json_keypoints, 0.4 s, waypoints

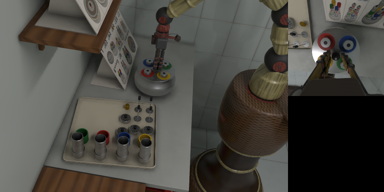R 529 -236 161, 0 0 -100, -14 -99 0, 39. Camera 883 1023 1168, -17 -70 -69, -98 15 9
{"arm": {"points": [529.5, -235.9, 280.9, 533.1, -206.6, 160.8, 525.0, -265.3, 160.9]}}

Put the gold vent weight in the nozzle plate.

{"arm": {"points": [540.6, -227.0, 320.9, 544.5, -198.2, 200.7, 536.3, -256.9, 201.0]}}
